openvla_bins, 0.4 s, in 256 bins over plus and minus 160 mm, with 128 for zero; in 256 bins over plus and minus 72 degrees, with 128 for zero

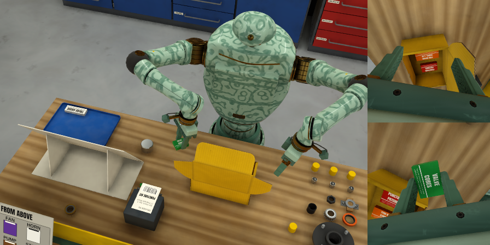R -10 77 1570, -18 71 68, -42 -68 60, 39. L 354 153 1408, -28 64 72, -57 49 -66, 81. Base. Camera 1359, 1 -67 -75

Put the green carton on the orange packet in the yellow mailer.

206 159 102 129 98 95 67 128 128 128 128 128 128 188 128 128 128
